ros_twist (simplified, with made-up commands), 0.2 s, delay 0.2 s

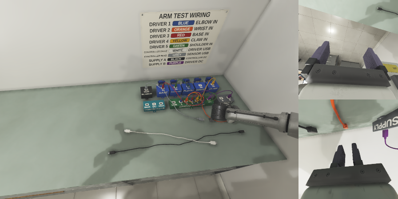R 493 -562 898, 9 -88 -47, 99 10 0, 22. L 311 366 1218, 0 0 -100, 0 -100 0, 94. Base. Head -10 52. Camera 234 -13 1474, 61 -11 -79, -17 -98 0

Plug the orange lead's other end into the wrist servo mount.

right_twist: {linear: {x: 0.003, y: -0.041, z: -0.003}, angular: {x: 0.00, y: 0.00, z: 0.02}}
right_gripper: {position: 0.022}
left_twist: {linear: {x: 0.000, y: 0.000, z: 0.000}, angular: {x: 0.00, y: 0.00, z: 0.00}}
left_gripper: {position: 0.094}
cmd_vel: {linear: {x: 0.000, y: 0.000}, angular: {z: 0.00}}
head: {pan: 0.00, tilt: 0.00}
